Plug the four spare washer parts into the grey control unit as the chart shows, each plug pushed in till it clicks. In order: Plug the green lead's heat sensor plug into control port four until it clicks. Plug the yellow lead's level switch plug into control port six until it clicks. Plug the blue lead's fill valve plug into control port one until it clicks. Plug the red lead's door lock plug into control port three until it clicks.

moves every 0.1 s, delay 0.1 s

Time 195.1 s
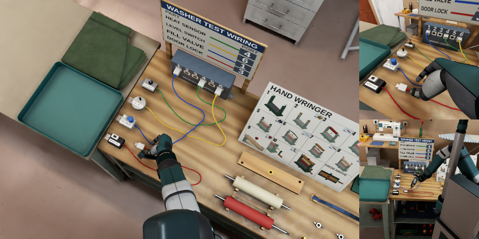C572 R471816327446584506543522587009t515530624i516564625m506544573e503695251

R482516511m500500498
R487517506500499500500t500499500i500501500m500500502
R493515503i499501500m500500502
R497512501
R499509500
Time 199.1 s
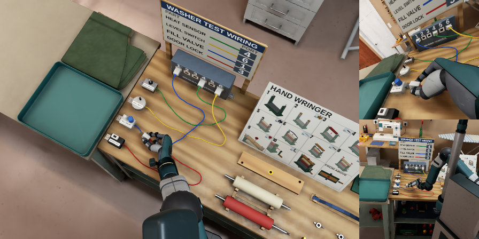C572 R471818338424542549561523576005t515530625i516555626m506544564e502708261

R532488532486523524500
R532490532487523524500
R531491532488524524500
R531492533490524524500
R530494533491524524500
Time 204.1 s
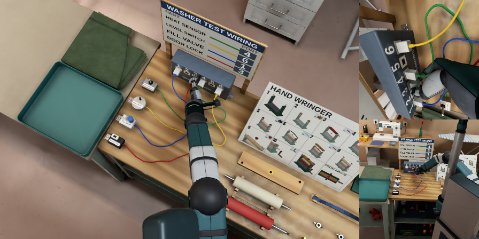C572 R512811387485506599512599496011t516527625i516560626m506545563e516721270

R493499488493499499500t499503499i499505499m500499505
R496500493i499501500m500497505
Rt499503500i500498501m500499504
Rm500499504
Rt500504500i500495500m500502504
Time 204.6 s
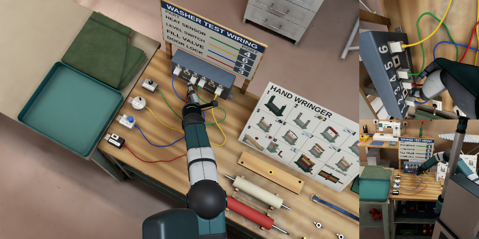C572 R510811383484514598513599488011t515528624i515567625m506542570e516718269

Rt500505500i500494500
R500500499500500500500t500505500i500494500m500501502
Rt500504500i501495500
R500499500t500504500i501494500
Rt500504500i501494500
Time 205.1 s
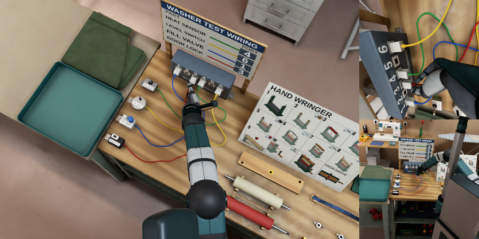C572 R510811383484514598513598488003t515534624i516559626m506544574e516718269

Rt500504500i501494500
Rt500505500i500497500
Rt500502499i500496498
R500500501t500508498i501490497m500500498
R501500503t501512496i502485495m500500497
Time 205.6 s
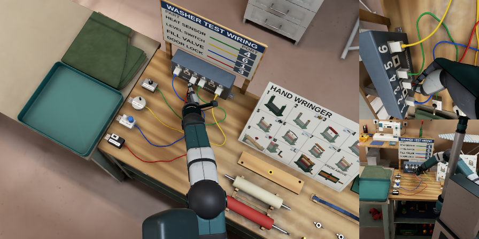C572 R509811383484514598513598488000t515537625i516555626m506543574e516718269

R502499504t502514496i503484495
R503498506t502515495i503484494m500500497
R504498508500501500500m500500497
R505497508i502483494m500500497
R506497508m500500497
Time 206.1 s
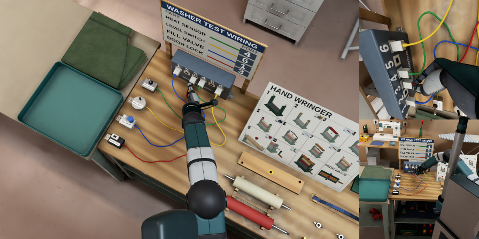C572 R510811384484514598513598488000t513539624i517554626m506544570e516719269

R506497508
R503499508m500500497
R502498508
R504497508m500500497
R505497507
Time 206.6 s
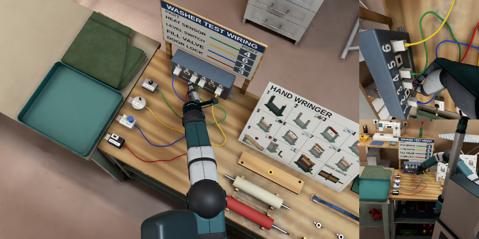C572 R510811386484515598513598487000t513539624i516554626m507544565e516720269

R505497507
Rm500501498
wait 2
R502498502t504512496i503485495m500500501
R500499498t503502498i501496498m500499505
R499500495t502492500i499509500m500499506
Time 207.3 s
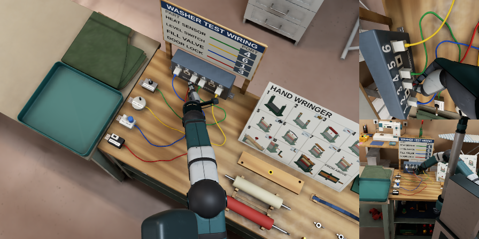C572 R510811385484514598513598488000t513538624i516554626m507544564e516719269

R498499493500499499500t502490500i498514500m500498508
R500499492497494494500t501489500i498516499m500500507
R503499493494489488500t500493500i499508498m500500503
R506498492491484484500t500498500i500501499m500500502
R506496490490479481500m500500502
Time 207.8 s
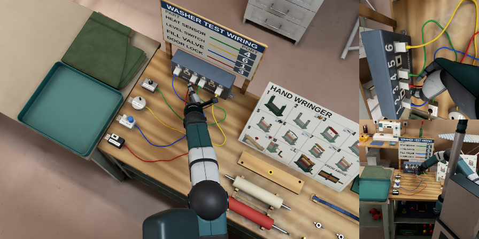C572 R511811382475523594526595484014t515527624i515568625m507543573e517717268

R508494488490476480500
R508493488490475481500
R506491487493474481500
R503488488497473482500
R499487488500472482500
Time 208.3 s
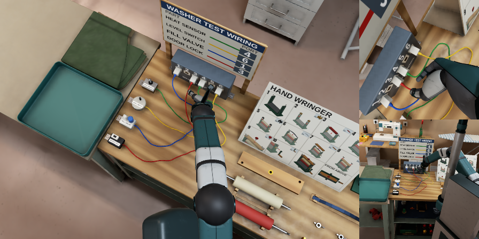C572 R513808373448552568567574495012t515528624i515567625m507543574e520710265

R495484488502471482500
R492482486503470482500
R490480483504470482500
R491479473504470481500
R493479462503471481500
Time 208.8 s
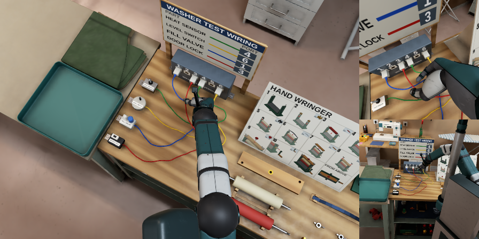C572 R509799363439569539579547540012t515528624i515566625m507543574e520698257

R497480451502474483500
R500482446502478485500
R501487454501484489500
R501492468500490493500
R500496484500495497500
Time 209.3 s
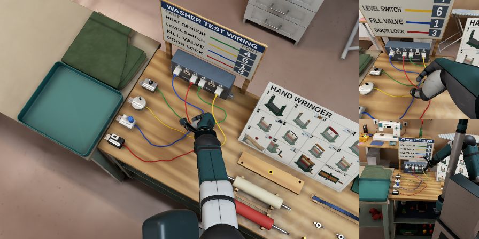C572 R509791339447582521568527568012t515528624i515566625m507543574e521683240

R499499495
R499500499499500500500
hold
hold
hold
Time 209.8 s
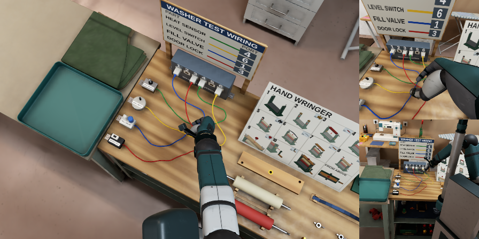C572 R509791337447583520568526569012t515528624i515566625m507543574e521682239

hold
hold
hold
hold
hold
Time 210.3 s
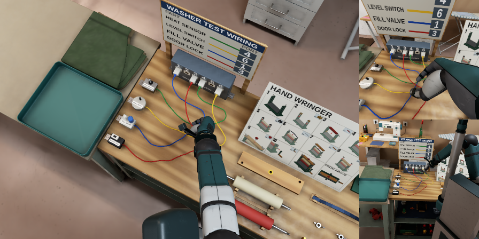C572 R509791337447583520568526569012t515528624i515566625m507543574e521682239

R500500500
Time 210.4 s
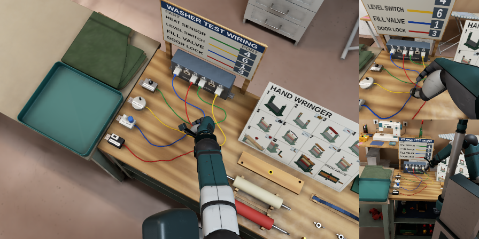C572 R509791337447583520568526569012t515528624i515566625m507543574e521682239

done
